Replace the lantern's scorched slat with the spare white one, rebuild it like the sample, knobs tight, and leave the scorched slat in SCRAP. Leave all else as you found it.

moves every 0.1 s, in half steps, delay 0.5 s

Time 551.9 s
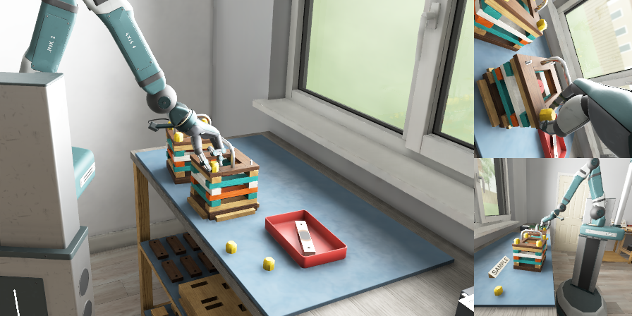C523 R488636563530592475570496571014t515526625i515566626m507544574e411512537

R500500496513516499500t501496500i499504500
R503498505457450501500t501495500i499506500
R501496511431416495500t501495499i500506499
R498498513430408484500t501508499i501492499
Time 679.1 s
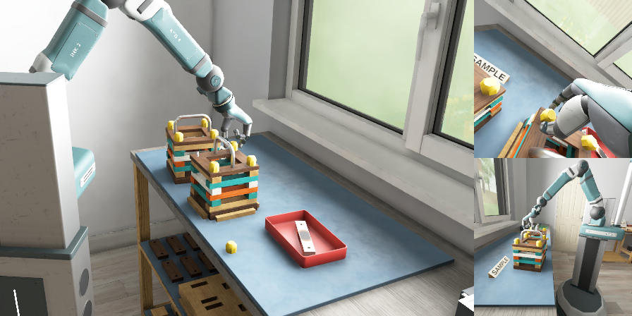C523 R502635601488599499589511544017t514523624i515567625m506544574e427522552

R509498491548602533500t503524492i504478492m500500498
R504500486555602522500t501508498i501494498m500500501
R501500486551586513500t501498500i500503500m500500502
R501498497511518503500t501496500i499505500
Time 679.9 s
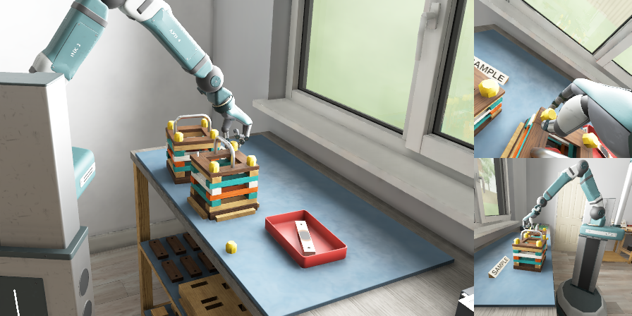C523 R502635601485598514596511525011t513527625i516563625m507544572e426521551

R488502507464414463500t501502499i500495500
R497500504492482493500t501509497i501495497m500500499
R508498498523556526500t501521493i503484493m500500497
R511498492541594537500t501524493i503483493
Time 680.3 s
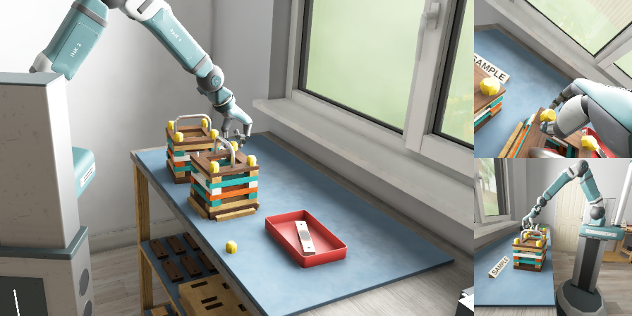C523 R502635601488599499589511545018t514523625i515568625m507544574e427522552

R508498489548602533500t501514496i501490497
R505498488555602522500t501504499i500497499m500500501
R502500487552586512500t501498500i499502500m500500502
R502498495511518503500t502497500i500503500
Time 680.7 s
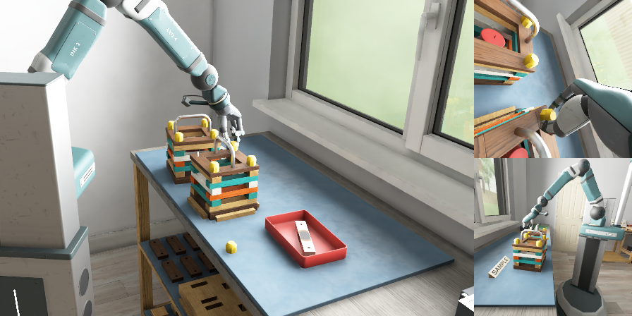C523 R501635602513596477559511580013t516526624i515565626m507544574e425521553

R501498506464444492500t501498500
R500500512446406481500
R495500512449398473500
R490500510455400463500
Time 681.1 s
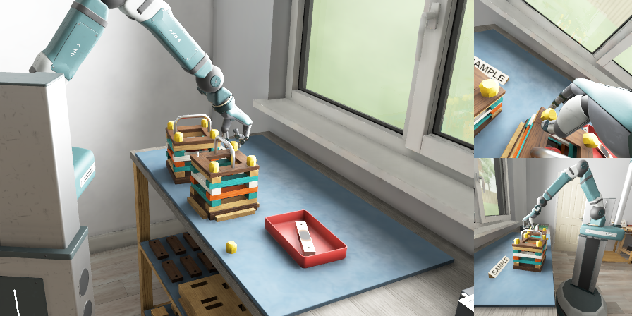C523 R502635601485598514596511525012t514527624i516564624m507544571e426521551

R488502507462408459500
R491502505476442472500
R496500502490478490500i500501500
Rm500500501
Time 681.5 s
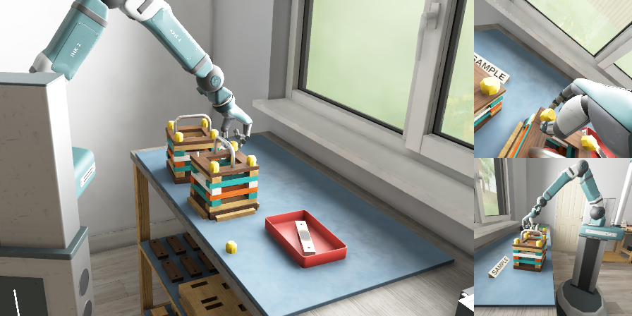C523 R502635601488599499589511545016t515524624i516567624m507544573e427522552

hold
Rt500505500i499497501
Rt500502500i499499501
R500500500505508504500t501511498i501492498m500500499
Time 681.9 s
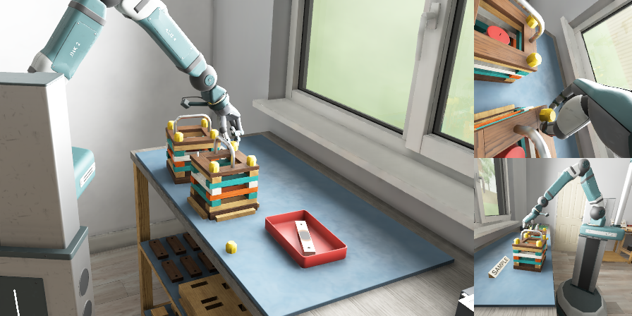C523 R501635602522594474550512586016t515524624i516567624m507544573e424521553

R506500499518542520500t502521493i503482493m500500497
R511498496532578537500t503529489i504475489
R511498492542596539500i503477491m500500497
R510498490549602530500t504523493i503481494
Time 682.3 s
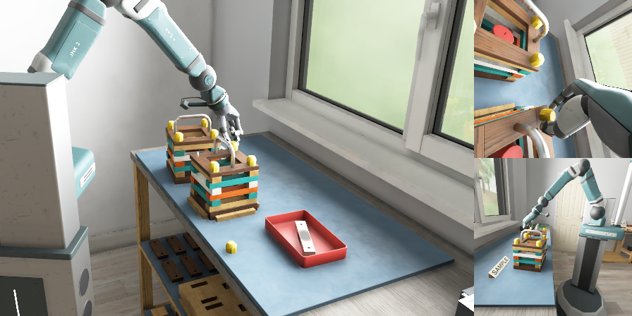C523 R501635602524594474548512587015t515525624i515567625m507544574e424521553

R504500486555602522500t501508498i502494498m500500501
R502500487552588515500t500498500i501501500
R501500497511518503500
R502498508466444491500
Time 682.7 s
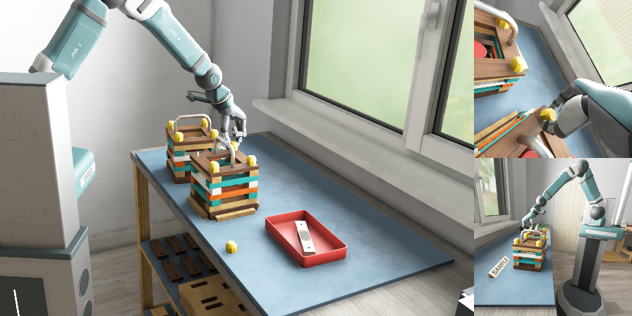C523 R502635602498599485576511564011t514528624i515563624m507544571e426522553

R500498512446406481500
R495498512449398473500t502504500m499500502
R490500508455398463500t503517496i501489497m499500500
R489502506464414463500t503528491i503478492m500500497
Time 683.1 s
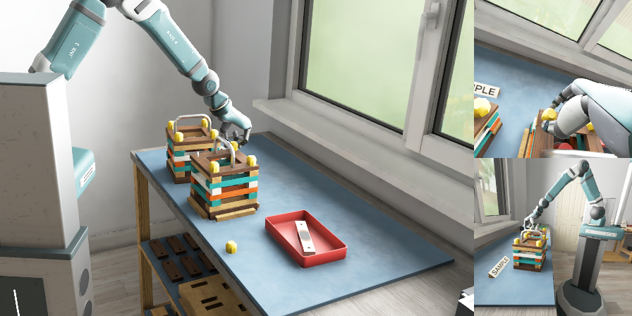C523 R502635601486596526599511510013t513526624i516565624m507544571e426521551

R497500504493484492500t502530489i503474490
R508498498523558526500m500500497
R512498493541594537500i505475490m500500497
R510498490548602533500t501522493i503481493
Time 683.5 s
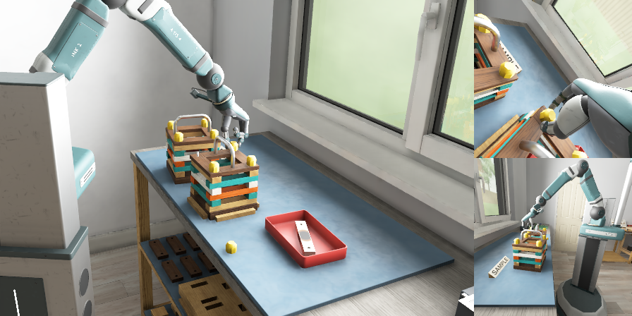C523 R502635602500599484574511567014t515525624i516565624m506544573e426522553

R504500486555602522500t501508498i500494498m500500501
R502500487552588512500t502498500i495502500
R502498495511520503500t502498500i498502500
R503498505467444493500
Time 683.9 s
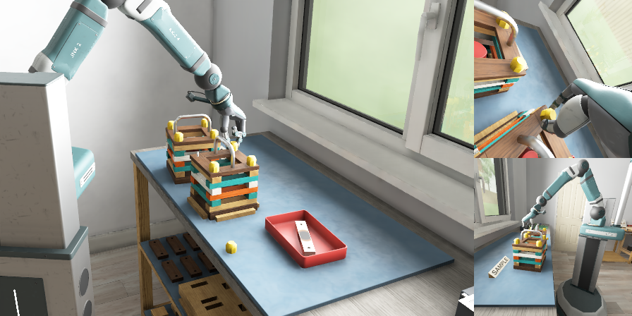C523 R502635602498599485576511564011t515528624i515563624m506544569e426522553

R500498512446408481500
R495500512449398473500t500505500i500498500m500500505
R491500509455398463500t501517496i502487497m500500502
R489502506464414463500t503528491i504477492m500500499
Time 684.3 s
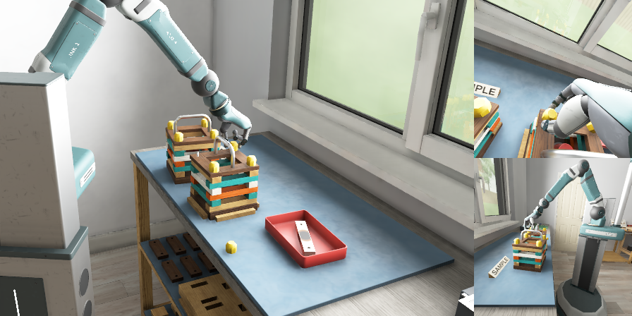C523 R502635601487596526599511510013t514527624i516566625m506544569e426521551

R496500502493482492500t502530489i504474489
R506498499523556526500t502530489i504473489m500500497
R511498494542594539500m500500497
R509498491548604533500t504523493i504480493m500500498
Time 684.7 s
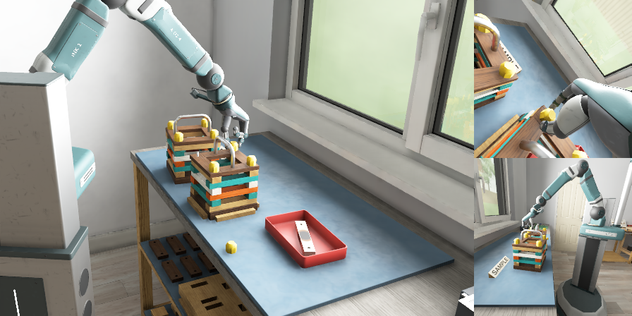C523 R502635601500599484574511566014t515526624i515566625m506543572e427522553

R504500486555602525500t504508498i500494498m500500501
R502500487552588515500t504499500i498502500
R501500497513520502500t504497500i498503500
R502498508467446490500
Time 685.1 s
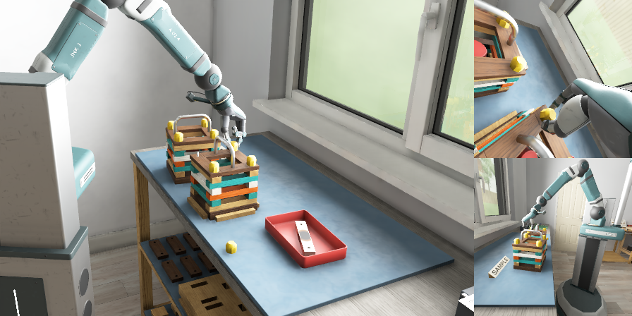C523 R502635601498599485576511565011t513528624i516563624m507544569e426522553

R500498512447408483500
R494500510447398474500t502501501i500498501m500500505
R489500508455398463500t501501500i500499501
R488502507464414463500t502513498i501491498m500500502
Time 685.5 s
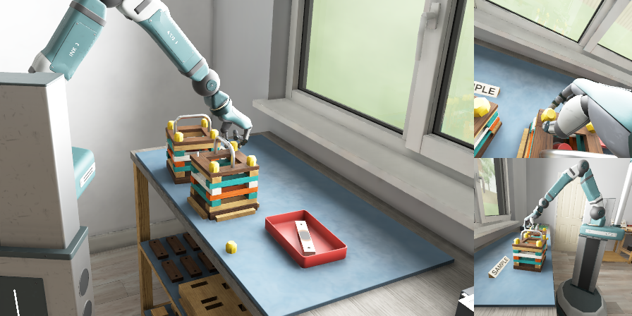C523 R502635601486596526599512510013t512526624i516566625m507544569e426521551

R497500504493482492500t502526492i503479492m500500497
R508498498523558526500t503532488i504472487
R512498493541594537500i504473488m500500497
R509498491548602533500t503524492i501480492
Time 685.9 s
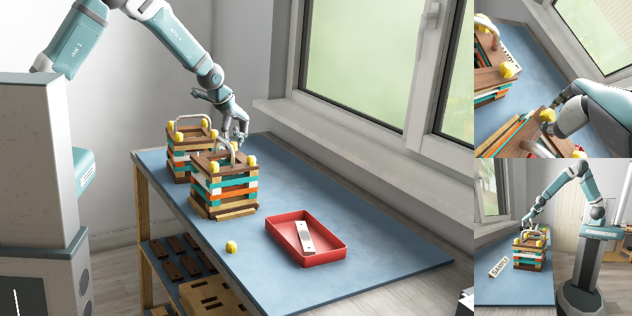C523 R502635601500599484574511567015t515524624i516566625m507543572e427522553

R503498489555602522500t504508498i495494498m500500501
R502500487552588512500t505497501i495502501
R502498495511518503500t505497500i499503500
R501498506464444492500
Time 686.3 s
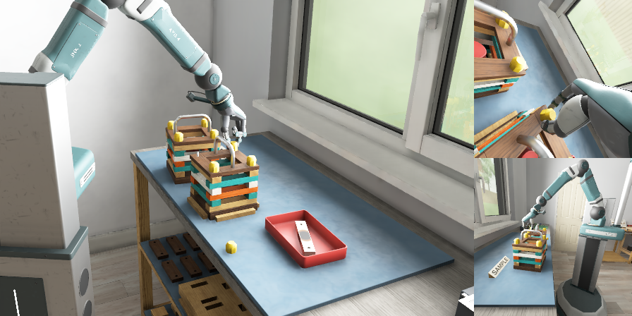C523 R502635601498599485576511564010t513528624i520563624m507543570e426522553

R499500514446406481500t501499500
R495500512449398473500
R490498508455398463500
R488502507462408459500
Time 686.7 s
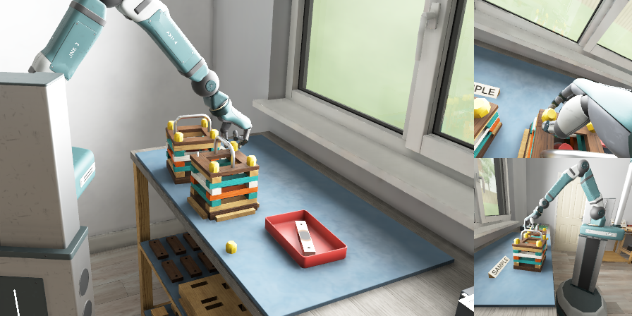C523 R502635601487595527599511510013t513526624i517565625m507543571e426521550

R489502506476442472500
hold
R500500500499496498500
hold
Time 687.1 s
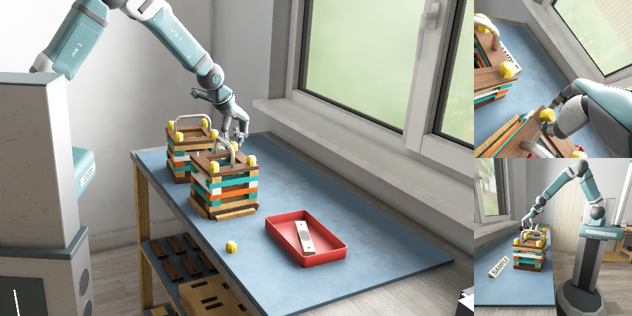C523 R502635601500599484574511566016t514524624i517566625m507543571e427522553

hold
Rt501505500i499498501m500500503
R502500499503508505500i499493501
R506500499516542521500t501501500i499500500
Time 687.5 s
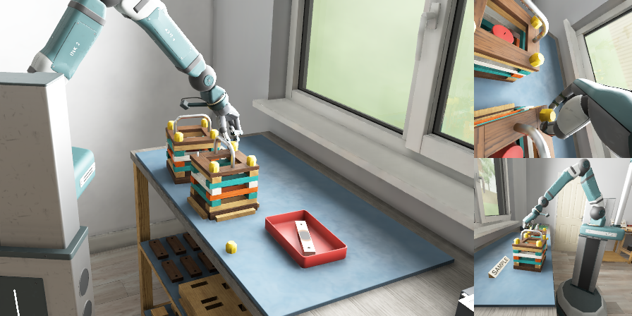C523 R501635602523594474548512587015t514524624i517566625m507543571e424521553

R511498496532578537500t501511497i501492497m499500500
R511500492542596539500t503523492i503482492m500500497
R508500489549602530500t502522494i503483494m500500498
R504500486555602522500t501506499i501495499m501500500
R501500486551586513500t501497501i500503501m500500502
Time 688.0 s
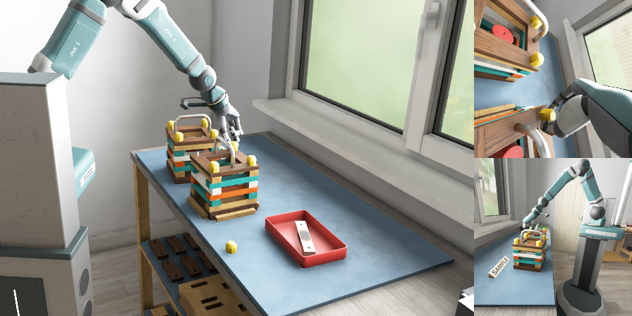C523 R501635602522594474550512586013t515526624i516565626m507543573e425521553

R501498497510516501500t501495501i499505501
R502498508466444491500t501495500
R500500512447408483500t500497500
R495500512447398474500t501508500i500495500m500500501
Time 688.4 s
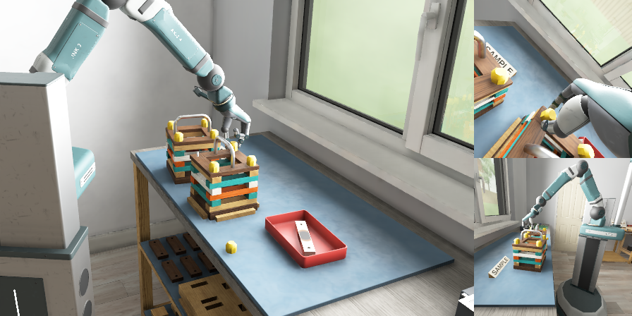C523 R502635601487599501590511541011t514527624i516563624m506543572e427522552

R489500508455398463500t501507500
R488500507464414463500t501507500i500494500
R496500502493482492500t500507498i500494498
R508498498523556526500t500517495i502483494m500500497
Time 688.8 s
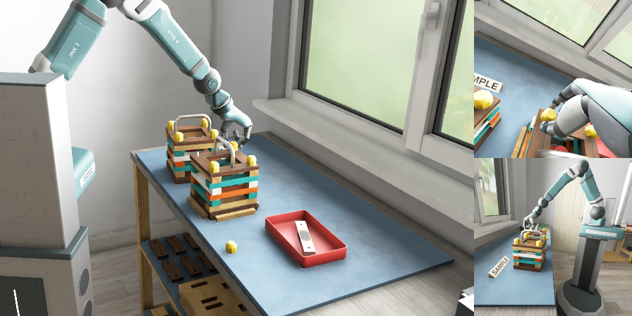C523 R502635601486598512595511528017t514523625i516568626m507543573e426521551

R512500493541594537500t501519494i503482493
R509498488548602533500t501512497i502489497
R504500486554602523500t500504499i500498500m500500501
R501500486552586512500t501499500i499502500m500500502
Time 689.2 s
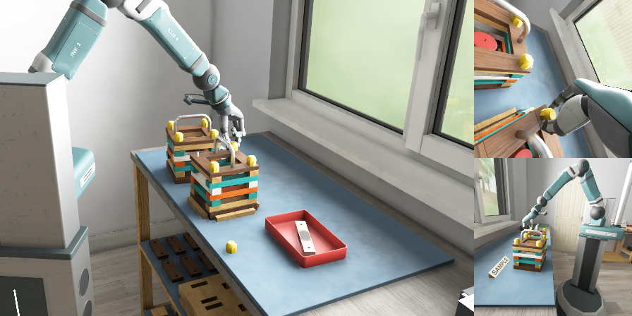C523 R501635602515596476557511581013t516526625i516566626m507543574e425521553

R500500496510518501500t501497500i499504500
R501500506464444492500t501496500i500505500m500500502
R501500513447406483500t500496500m500500501
R495498512449398473500t500507500i500495500
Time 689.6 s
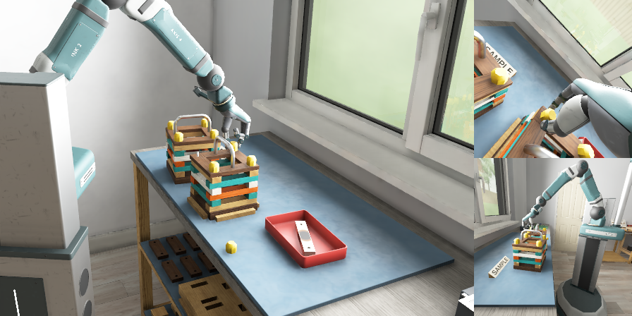C523 R502635601487599501590511541012t514527625i516564625m507543572e427522552

R489498508455398463500t500507500i499495500
R488500507464414463500t500507500i500494500
R497500504493482492500t500503499i500498499
R508500498523558526500t500514496i502486496m500500498
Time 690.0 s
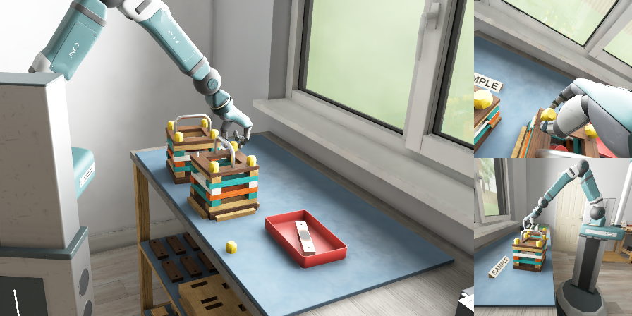C523 R502635601485598511595511528017t515524625i515568625m507543574e427521551

R511500492541594537500t502525492i504477492m500500497
R508500489548602533500t503519495i503483495
R503500489555602522500t502506499i500496499m500500501
R500500488551586513500t503497500i499504500
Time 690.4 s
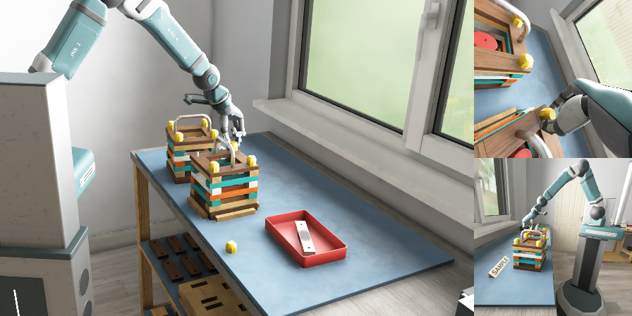C523 R501635602515596476557511581013t515526625i515566626m507543574e425521553

R499500498510518501500t503495500i499506500m500500502
R502500508466444491500t503495500i500506500
R500500512446406481500
R495498512449398473500t501507500i500496500m499500501
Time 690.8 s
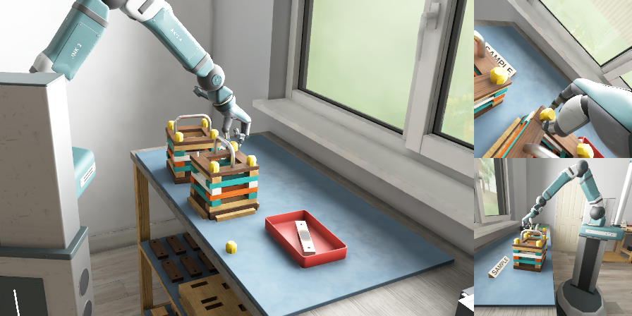C523 R502635601487599501590511541011t511527624i516563625m507543572e427522552

R489498508455398463500t500507500i500489500
R488502507464414463500t500507500i500490500
R497500504493484492500t500500499i500497500
R507498496523558526500t501513496i502490496m500500499
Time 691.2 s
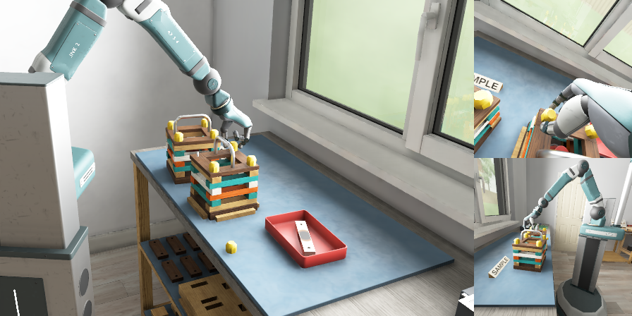C523 R502635601486598512595511528018t514523625i515569625m507543574e427521551

R511500492541594537500t503525492i504479492m500500497
R508500489548602533500t502523494i503480493m500500498
R502500487554600523500t501507499i500494499m500499500
R500500488551586513500t501497501i499502501m500500502
